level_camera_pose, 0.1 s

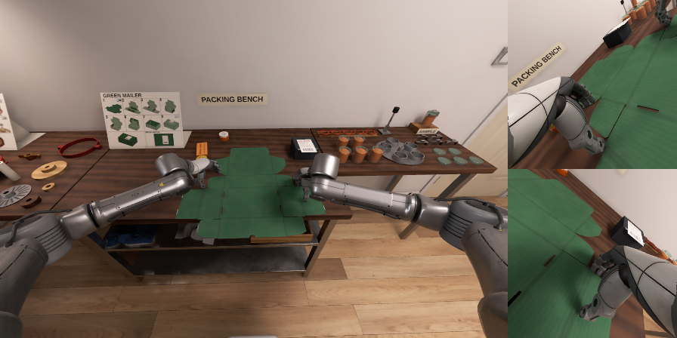R 204 584 523, 0 100 -8, -2 8 100, 75, tips 11 6 134, 25 96 135, 6 97 136, -11 97 131. L -192 579 592, 11 97 20, -51 23 -83, 76, tips 11 -5 133, 25 -96 135, 6 -97 135, -11 -97 131. Base. Camera 1384, 0 66 75, 100 0 0
R551646381500600492498508600075t500500500i500500500m500500500r500500500 L452645398511597520449523417076t500500500i500500500m500500500r500500500 B500500500

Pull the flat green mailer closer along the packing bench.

R551646373500600491498509600074m500499500 L452645391512597519448523417078t499502500i500499501m500499500
